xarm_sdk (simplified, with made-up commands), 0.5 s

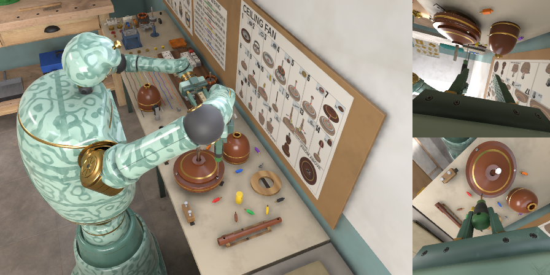R 448 -115 231, 0 1 -100, 38 93 1, 31. L 499 178 184, 10 -95 -30, 99 10 1, 55. Base. Camera 104 -901 1103, 25 67 -70, 93 -36 -1
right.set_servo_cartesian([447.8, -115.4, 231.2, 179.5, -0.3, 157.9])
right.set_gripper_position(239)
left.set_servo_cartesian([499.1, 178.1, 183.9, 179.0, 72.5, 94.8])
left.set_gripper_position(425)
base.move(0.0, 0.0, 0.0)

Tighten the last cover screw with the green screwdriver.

right.set_servo_cartesian([446.6, -117.8, 226.7, 180.6, 0.8, 93.9])
right.set_gripper_position(166)
left.set_servo_cartesian([500.0, 178.1, 183.4, 179.2, 72.5, 95.0])
base.move(0.0, 0.1, 0.0)
